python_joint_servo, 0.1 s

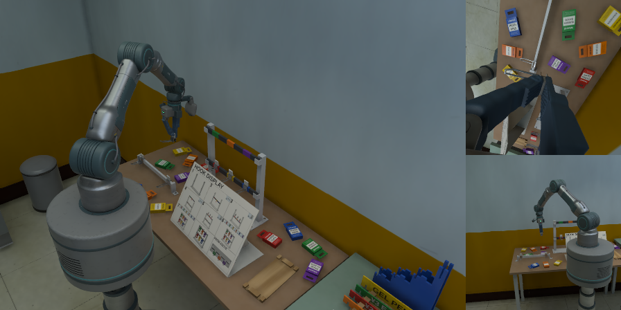R joints -13 49 84 2 55 121, 613 137 277, -16 -1 -99, 93 -34 -14, 3. Torso joints 349. Base. Camera -685 -928 1240, 73 41 -55, 50 -87 1
arm.servo_j([-0.220, 0.854, 1.470, 0.033, 0.968, 2.111])
arm.gripper.move(0.003)
torso.move(0.349)
base.move(0.000, 0.000, 0.000)

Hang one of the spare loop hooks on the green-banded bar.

arm.servo_j([-0.134, 0.781, 1.490, 0.021, 1.036, 2.034])
arm.gripper.move(0.000)
